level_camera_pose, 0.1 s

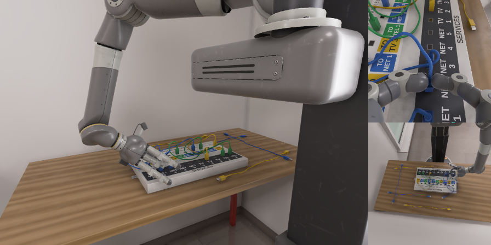R -91 336 744, 73 58 36, 46 -2 -89, 3, tips 0 -14 154, 30 119 162, 0 12 158, -30 120 161. Base. Camera 404, 0 23 97, 100 1 0
R477584436573558536546498411003t500500500i500500500m500500500r500500500 B500500500

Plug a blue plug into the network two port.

R477586436574557536546497411000t500504500i500498501m500489495r500497502
